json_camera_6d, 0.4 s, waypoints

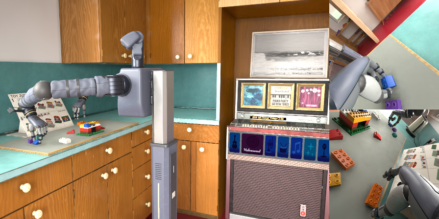R -622 58 2180, 1 99 14, -32 13 -94, 85, tips 15 -3 124, 24 97 126, 6 97 125, -10 40 66, -22 39 60. L -696 168 1608, 1 99 13, -86 -6 50, 17, tips 15 -24 124, 15 -68 126, 6 -43 74, -10 -41 65, -21 -39 59. Base. Camera 413, -1 -99 -13
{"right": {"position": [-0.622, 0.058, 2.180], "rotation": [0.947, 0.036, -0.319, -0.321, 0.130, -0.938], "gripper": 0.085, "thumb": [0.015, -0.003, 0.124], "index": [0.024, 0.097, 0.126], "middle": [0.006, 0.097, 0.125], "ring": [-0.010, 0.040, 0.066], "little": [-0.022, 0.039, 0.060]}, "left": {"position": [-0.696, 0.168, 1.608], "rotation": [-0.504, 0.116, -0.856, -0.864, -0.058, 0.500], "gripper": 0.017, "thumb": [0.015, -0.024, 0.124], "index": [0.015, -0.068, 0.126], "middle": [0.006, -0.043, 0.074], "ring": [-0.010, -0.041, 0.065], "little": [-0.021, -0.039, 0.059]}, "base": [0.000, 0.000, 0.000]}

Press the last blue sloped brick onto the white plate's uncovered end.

{"right": {"position": [-0.622, 0.058, 2.181], "rotation": [0.947, 0.036, -0.320, -0.322, 0.131, -0.938], "gripper": 0.085, "thumb": [0.015, -0.003, 0.124], "index": [0.023, 0.097, 0.125], "middle": [0.006, 0.096, 0.125], "ring": [-0.010, 0.040, 0.066], "little": [-0.021, 0.039, 0.060]}, "left": {"position": [-0.687, 0.127, 1.613], "rotation": [-0.450, 0.119, -0.885, -0.893, -0.051, 0.447], "gripper": 0.000, "thumb": [0.017, -0.048, 0.117], "index": [0.018, -0.045, 0.117], "middle": [0.006, -0.043, 0.071], "ring": [-0.010, -0.041, 0.062], "little": [-0.020, -0.040, 0.056]}, "base": [0.000, 0.000, 0.000]}
